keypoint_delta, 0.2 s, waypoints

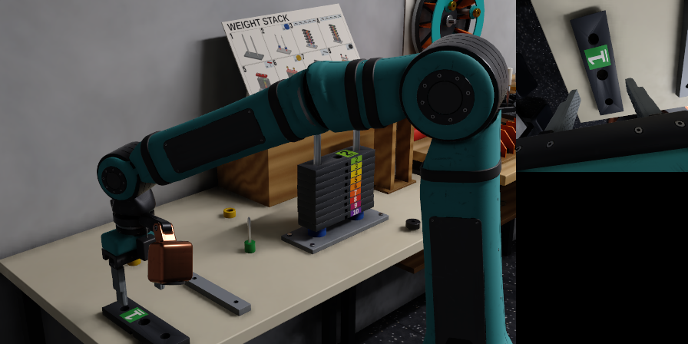R -224 636 1111, 0 100 0, 73 0 68, 68. Camera 719, -1 35 94, 100 3 0

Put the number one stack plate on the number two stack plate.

R500542501498500500499500500
